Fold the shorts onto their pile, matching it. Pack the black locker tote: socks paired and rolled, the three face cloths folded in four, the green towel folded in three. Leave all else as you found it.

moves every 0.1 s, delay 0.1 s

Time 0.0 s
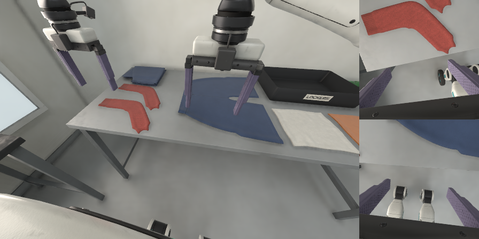C545 R523559320500600500597500476128e583513280 L423559352500600500597500476128e392496284 E514545

hold
E491499
E468497
E435495
E402492
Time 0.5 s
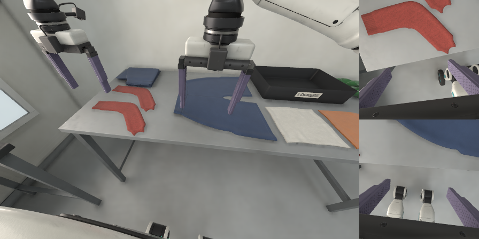C544 R512559322500600500599500488128e576514290 L409559342500600500599500488128e386496270 E507544

E377490
E365489
E367489
E383490
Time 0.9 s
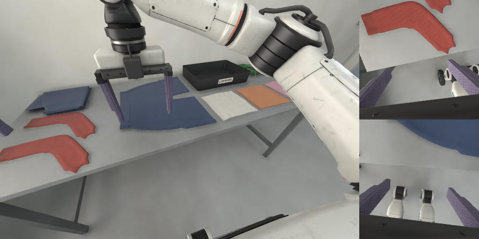C542 R462560314500600500591500542128e533515321 L364560276500600500590500543128e382497204 E475542

E411492
E446495
hold
hold
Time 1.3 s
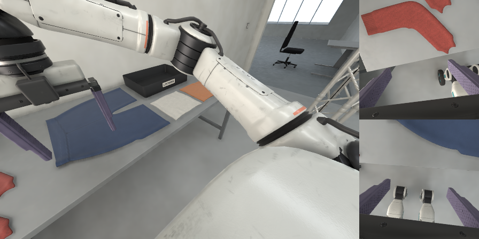C540 R438561298500600500573500568128e504515326 L356561233500600500573500568128e396498169 E458540

hold
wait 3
E502500
E514499
E538496
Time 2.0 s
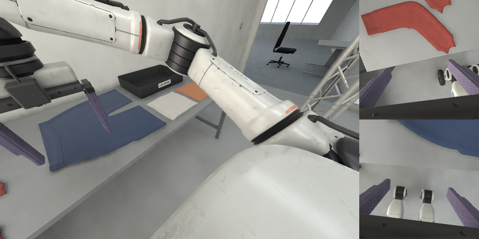C540 R438561298500600500573500568128e504515326 L356561232500600500573500568128e396498168 E457540

E568493
E599490
E624488
E643486
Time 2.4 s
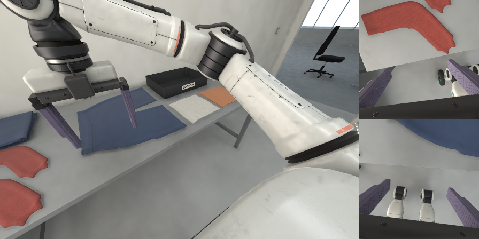C538 R462561314500600500591500542128e533516320 L364561276500600500590500543128e382498203 E475538

E654485
E656484
E649485
E633487
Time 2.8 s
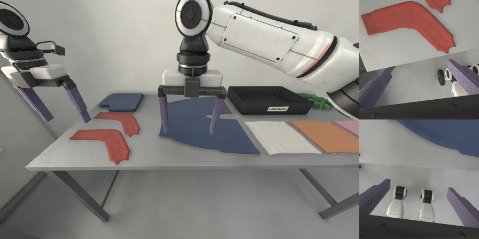C534 R522563319500600500597500477128e583517279 L422563350500600500597500477128e391500281 E514534

E610489
E580492
E546495
hold
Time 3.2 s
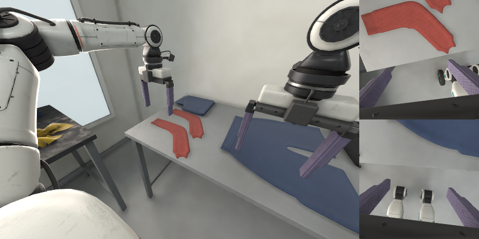C532 R561564299500600500577500436128e597518237 L485564372500600500577500436128e427501324 E540532

hold
hold
hold
hold
hold
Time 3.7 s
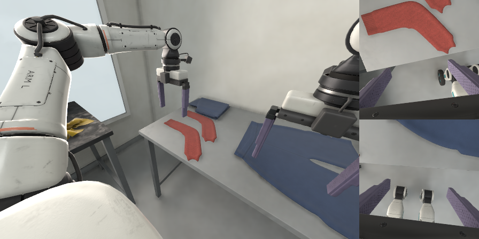C531 R564564296500600500574500432128e597518232 L491564372500600500574500433128e431501327 E543531

hold
L499500500
L496499502501499500500
L492498504501497500500
L488498504501495499500
L485497506502494499500
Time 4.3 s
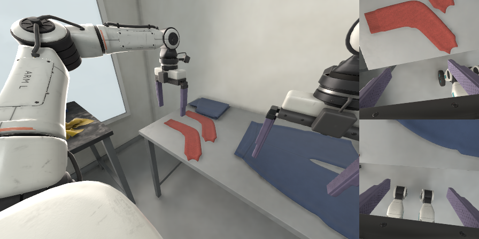C531 R564564296500600500574500432128e597518232 L488563373500600501577501436128e428502327 E543531

L481497507503493499500e486500494
L478497507503491499500e483500492
L475498507503490499500e481503493
L473500508502490499500e479506493
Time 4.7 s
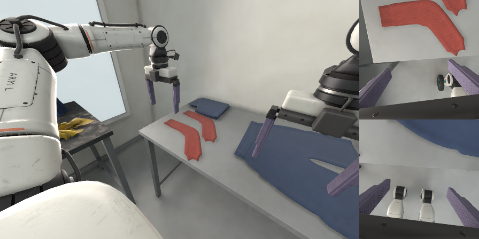C531 R564564296500600500574500432128e597518232 L478562376502600506584502447128e420502324 E543531

L472501507502489498500e478508492
L471503506502488497500e476511491
L472506504502487497500e475514491
L474509503502487497500e476516492
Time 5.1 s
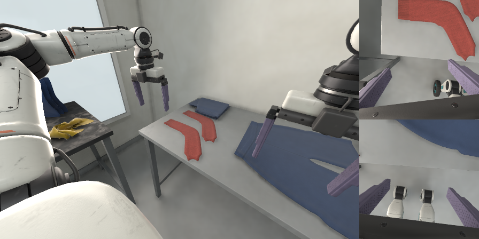C531 R564564296500600500574500432128e597518232 L467563379505599510592500461128e412506321 E543531

L478512502501488496500e478518493
L482515501500488495500e480522495
L487518500500489495500e482525496
L494520498500490495500
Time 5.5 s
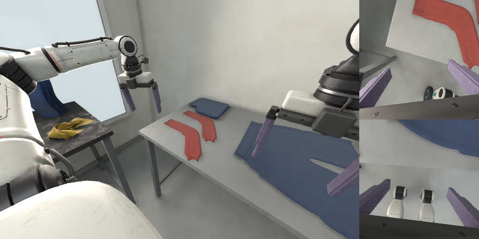C531 R564564296500600500574500432128e597518232 L458569380510599512597493479128e402515318 E543531

L502520497500491494500
L509520497500493494500e492530502
L516519496499494494500e497530505
L524518495499495493500e500531507
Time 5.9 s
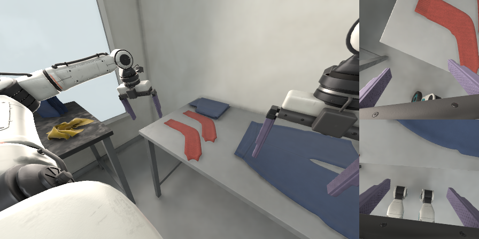C531 R564564296500600500574500432128e597518232 L461578378519597514598482493128e396531318 E543531

L531515495501497493500e505530510
L537510494502499493500e511528512
Re500500500 L542507492502500494500e514526514
L546502492503501494500e518521516
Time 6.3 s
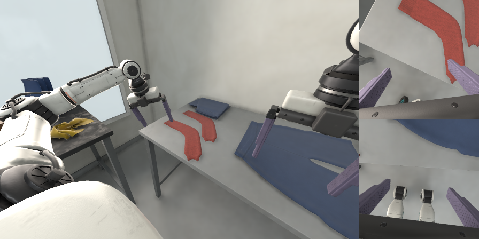C531 R564564296500600500574500432128e597518232 L476584376528595517596473495128e400544323 E543531

L550497491504502494500e521516517
L548496489504502496500e523511517
L544494489505503498500e526509517
L540494490506504499500e527504516
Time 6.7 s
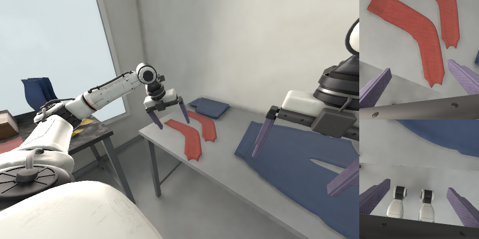C531 R564564296500600500574500432128e597518232 L498582371533592522594468490128e411550331 E543531

L536495491507504501500e525501514
L532494493508503503500e527496514
L528494494509503504500e525492512
L523494496510503505500e523490510
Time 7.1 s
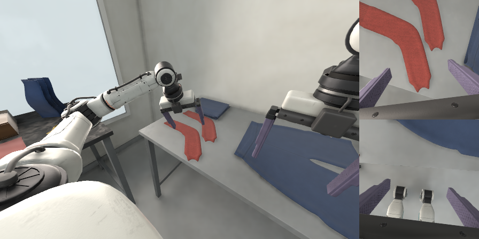C531 R564564296500600500574500432128e597518232 L511580368531590530595473483128e420550336 E543531

L519494498510502506500e522489509
L516493500511502506500e523487508
L514491501511502505500e520487506
L511490501510501505500e518488504
